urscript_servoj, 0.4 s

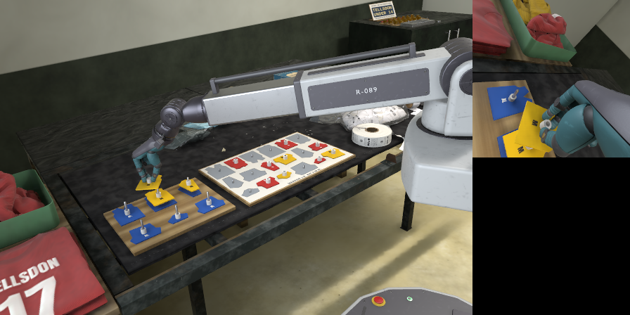R joints -12 81 218 -2 -44 4, 830 181 100, 0 1 -100, 99 15 0, 7, tips 16 36 122, 24 60 122, 7 55 123, -8 29 70, -17 31 62. Torso joints 649. Base. Camera 84 985 662, 43 -79 -44, -89 -45 -8
servoj([-0.2126, 1.4147, 0.218, -0.0356, -0.7706, 0.0785])
rq_move(237)
set_thumb([0.016, 0.036, 0.122])
set_index([0.024, 0.060, 0.122])
set_middle([0.007, 0.055, 0.123])
set_ring([-0.008, 0.029, 0.070])
set_little([-0.017, 0.031, 0.062])
set_torso([0.649])
set_base([0.000, 0.000, 0.0000])

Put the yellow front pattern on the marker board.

servoj([-0.1932, 1.4036, 0.176, -0.4904, -0.9356, 0.8856])
rq_move(255)
set_thumb([0.016, 0.044, 0.120])
set_index([0.024, 0.059, 0.123])
set_middle([0.006, 0.049, 0.120])
set_ring([-0.008, 0.029, 0.065])
set_little([-0.016, 0.031, 0.059])
set_base([0.000, 0.000, 0.0005])
